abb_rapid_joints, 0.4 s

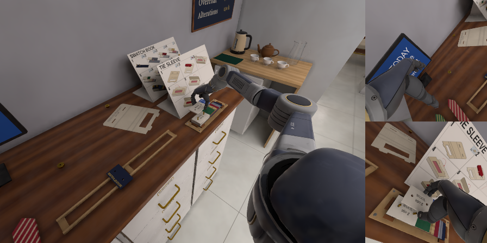R joints 56 84 -89 42 109 -56 -42, 633 -468 82, 0 0 -100, 94 33 0, 52, tips 15 13 124, 24 80 126, 6 81 125, -11 43 56, -22 42 50. L joints 46 96 -46 86 68 -105 31, 535 255 362, 0 0 -100, -100 0 0, 96, tips 15 12 123, 21 -106 124, 4 -106 125, -13 -107 122, -28 -104 102. Torso joints 736. Base. Head -31 43. Camera 106 -44 592, 62 -38 -69, -52 -86 0
T_ROB_R: MoveAbsJ [55.7,83.5,-89.4,41.6,109.1,-55.6,-41.7], vmax, fine, tool0;
T_ROB_R: g_MoveTo 51.9;
T_ROB_R: Set_thumb [15.0,13.5,124.4];
T_ROB_R: Set_index [23.9,80.1,125.6];
T_ROB_R: Set_middle [5.9,80.5,125.2];
T_ROB_R: Set_ring [-10.5,42.9,55.9];
T_ROB_R: Set_little [-22.2,42.1,50.5];
T_ROB_L: MoveAbsJ [45.9,95.6,-45.6,86.4,68.4,-104.7,31.1], vmax, fine, tool0;
T_ROB_L: g_MoveTo 96.0;
T_ROB_L: Set_thumb [15.1,12.0,123.1];
T_ROB_L: Set_index [21.1,-105.7,124.2];
T_ROB_L: Set_middle [4.0,-106.2,125.3];
T_ROB_L: Set_ring [-12.5,-106.9,121.5];
T_ROB_L: Set_little [-28.1,-104.4,102.2];
Set_torso [735.5];
Set_base [0.0,0.0,0.0];
Set_head [-31.0,43.1];

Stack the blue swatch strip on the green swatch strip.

T_ROB_R: MoveAbsJ [59.8,82.7,-90.0,47.6,107.6,-54.3,-39.7], vmax, fine, tool0;
T_ROB_R: g_MoveTo 36.7;
T_ROB_R: Set_thumb [19.0,49.5,114.5];
T_ROB_R: Set_index [21.9,61.1,121.6];
T_ROB_R: Set_middle [5.9,62.5,120.2];
T_ROB_R: Set_ring [-10.7,43.2,55.8];
T_ROB_R: Set_little [-21.5,41.2,50.9];
T_ROB_L: MoveAbsJ [46.0,95.6,-45.5,86.5,68.4,-104.8,31.2], vmax, fine, tool0;
Set_base [0.0,-0.2,0.0];
